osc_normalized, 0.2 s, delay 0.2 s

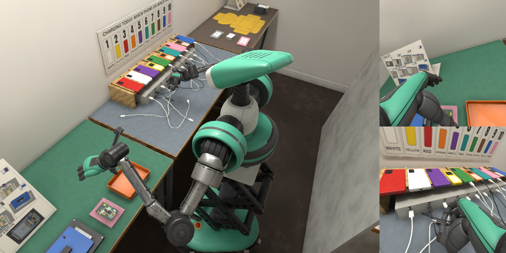R 538 -284 105, 29 34 -89, 75 -66 0, 0, tips 17 35 106, 20 56 108, 6 45 63, -10 43 56, -22 42 51. L 436 428 203, 7 -16 -98, -91 -42 0, 96, tips 15 12 123, 21 -106 124, 4 -106 125, -13 -107 122, -28 -104 102. Base. Camera -66 763 1014, 27 -64 -72, -89 -45 6

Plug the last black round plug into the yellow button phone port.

[0.145, -0.223, 0.037, 0.000, 0.000, -0.347, 0.99, 0.000, 0.000, 0.000, 0.000, 0.000, 0.000, 0.000, 0.000, 0.000, 0.000, 0.000, 0.000, 0.000, 0.000, 0.000, 0.000, 0.000, 0.000, 0.000, 0.000, 0.000, -1.00, 0.000, 0.000, 0.000, 0.000, 0.000, 0.000, 0.000, 0.000, 0.000, 0.000, 0.000, 0.000, 0.000, 0.000, 0.000, 0.000, 0.000, 0.000]
